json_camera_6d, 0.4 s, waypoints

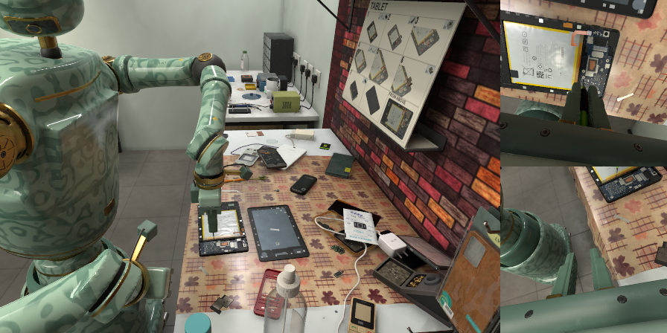R -189 222 609, 1 31 95, 100 4 -2, 20. L -90 143 758, 0 87 49, 8 48 -87, 10. Base. Camera 553, 1 -88 -48
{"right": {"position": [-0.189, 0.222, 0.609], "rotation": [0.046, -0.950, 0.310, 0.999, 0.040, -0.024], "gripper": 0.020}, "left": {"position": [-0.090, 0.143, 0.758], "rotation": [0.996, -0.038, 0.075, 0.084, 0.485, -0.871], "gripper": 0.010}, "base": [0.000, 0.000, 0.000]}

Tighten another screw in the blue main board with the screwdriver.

{"right": {"position": [-0.190, 0.222, 0.609], "rotation": [0.046, -0.950, 0.310, 0.999, 0.040, -0.024], "gripper": 0.020}, "left": {"position": [-0.090, 0.146, 0.761], "rotation": [0.997, -0.036, 0.072, 0.080, 0.485, -0.871], "gripper": 0.000}, "base": [0.000, 0.000, 0.000]}
